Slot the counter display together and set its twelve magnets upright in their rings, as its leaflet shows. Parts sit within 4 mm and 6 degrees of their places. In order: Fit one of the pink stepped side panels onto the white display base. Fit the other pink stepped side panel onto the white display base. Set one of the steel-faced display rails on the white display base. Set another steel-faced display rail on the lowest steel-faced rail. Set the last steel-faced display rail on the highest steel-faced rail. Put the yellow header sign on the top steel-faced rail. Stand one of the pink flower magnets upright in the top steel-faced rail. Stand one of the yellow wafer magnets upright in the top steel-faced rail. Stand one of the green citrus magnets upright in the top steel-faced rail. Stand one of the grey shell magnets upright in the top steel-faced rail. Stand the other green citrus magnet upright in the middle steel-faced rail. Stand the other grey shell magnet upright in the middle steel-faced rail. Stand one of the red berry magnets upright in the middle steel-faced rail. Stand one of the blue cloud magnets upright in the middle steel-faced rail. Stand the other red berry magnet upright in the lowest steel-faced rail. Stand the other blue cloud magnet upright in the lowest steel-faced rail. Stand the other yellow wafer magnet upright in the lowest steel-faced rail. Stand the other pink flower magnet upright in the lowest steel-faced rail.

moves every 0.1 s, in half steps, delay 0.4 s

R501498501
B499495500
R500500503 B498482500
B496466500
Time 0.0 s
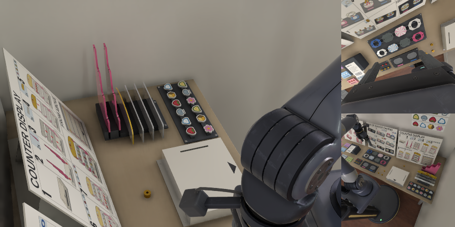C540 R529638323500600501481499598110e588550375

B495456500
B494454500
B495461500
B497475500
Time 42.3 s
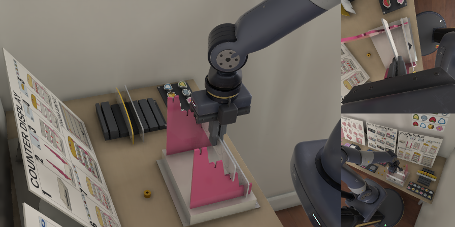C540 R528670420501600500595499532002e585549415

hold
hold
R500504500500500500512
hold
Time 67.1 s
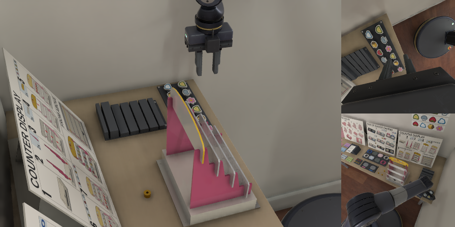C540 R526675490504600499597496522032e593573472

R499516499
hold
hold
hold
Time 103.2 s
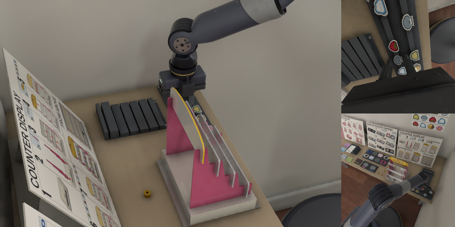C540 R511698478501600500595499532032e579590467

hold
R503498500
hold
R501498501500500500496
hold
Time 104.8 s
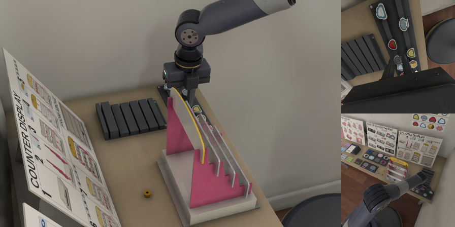C540 R513692478497600502595502531022e584582466

R541456473501500534500
R538458468501498537500
R534462463500496535500
R530466456497496535500
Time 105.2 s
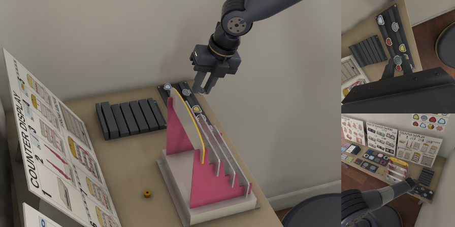C540 R524678477469595508592528526022e603564463

R525470453494494535500
R520472451493492534500
R515476448490492534500
R508480444489490535500
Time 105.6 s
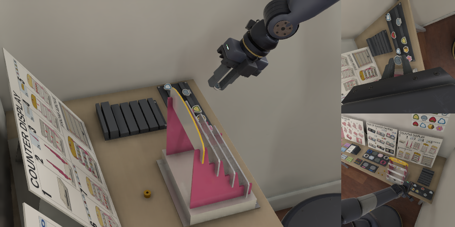C540 R532670471448585509583548528022e618555459

R502484443487488533500
R497484443486488532500
R488488446482488530500
R481492447482488530500
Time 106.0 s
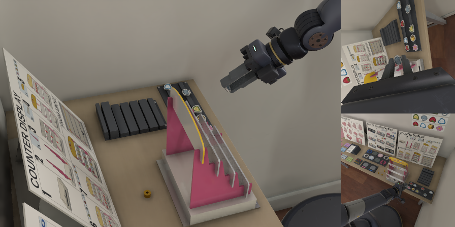C540 R537663460426567501564571528022e625552457

R475494449480488529500
R468496453480488529500
R462498459479488530500
R458500466479490527500
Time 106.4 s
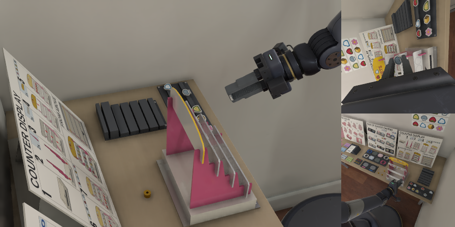C540 R536660447412547488543587524022e619554455

R457504471482492525500
R458504478485494522500
R464504484491496514500
R472504490497498506500
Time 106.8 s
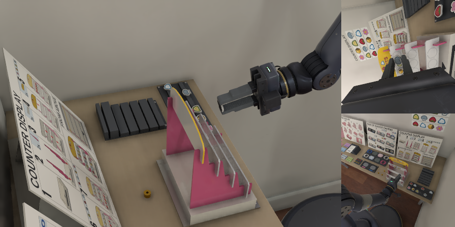C540 R529659437406524475521597513022e604563452

R485502495499500501500
hold
hold
hold
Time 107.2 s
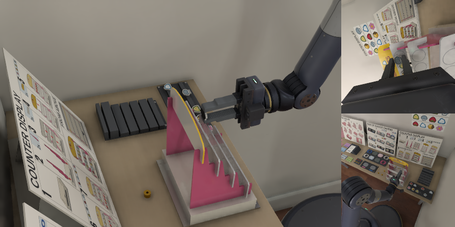C540 R520660432405507469506600503022e591573451

R499498501
R494500500
R493500498
R496500498501500501510
R497500500501500501504
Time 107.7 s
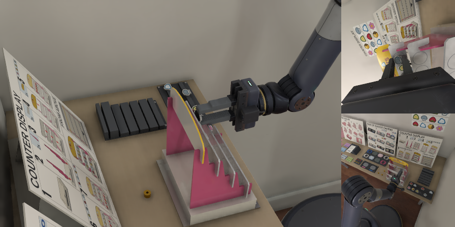C540 R518660431405506469506600502022e590574450

hold
hold
R500498500
R497498500
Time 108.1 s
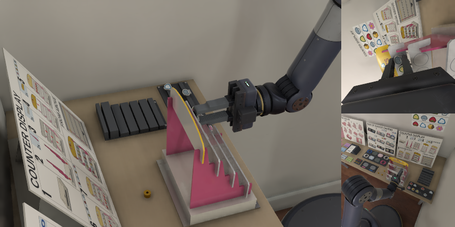C540 R516660431405506469505600503027e590575450

R496498498
R497500500
R497500500
hold
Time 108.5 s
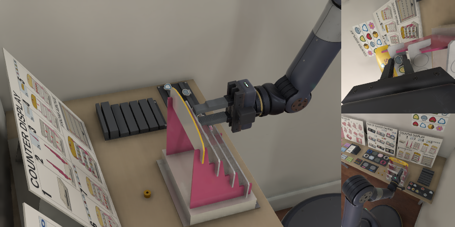C540 R516661431405506469505600503026e590575450

hold
hold
hold
R503498500
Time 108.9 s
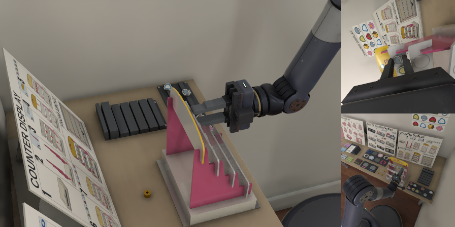C540 R515661430405506469505600503026e589575450

R506500500
R511500503
R514498506
R510496505
hold
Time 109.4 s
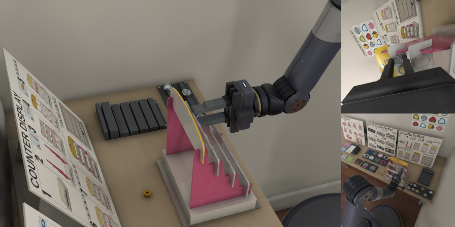C540 R515661430405506469505600503026e589575450

hold
R522498509502502496500
R544494519506504489500
R555492528514506482500
